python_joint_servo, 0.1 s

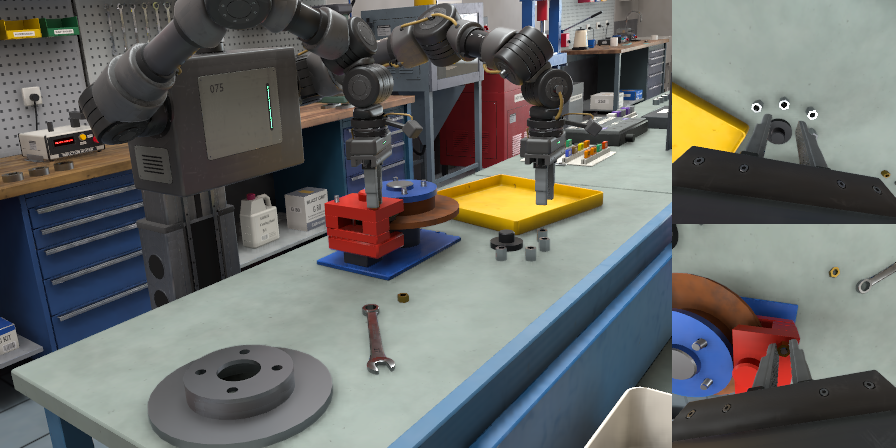R joints 123 -3 -118 100 -55 27 -8, 469 3 145, 0 0 -100, 37 -93 0, 16. L joints 107 11 -132 48 -71 38 -44, 682 268 112, 0 0 -100, 14 -99 0, 34. Torso joints 710. Base. Camera 1211 -940 459, -64 71 -29, 76 65 -7
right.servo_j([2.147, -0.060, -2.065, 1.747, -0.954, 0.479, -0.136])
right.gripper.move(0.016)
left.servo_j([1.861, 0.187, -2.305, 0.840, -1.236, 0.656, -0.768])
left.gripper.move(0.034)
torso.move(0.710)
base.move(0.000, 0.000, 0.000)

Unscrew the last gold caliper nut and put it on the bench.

right.servo_j([2.190, -0.082, -2.129, 1.757, -0.865, 0.501, -0.577])
right.gripper.move(0.009)
left.servo_j([1.861, 0.186, -2.307, 0.837, -1.236, 0.658, -0.769])
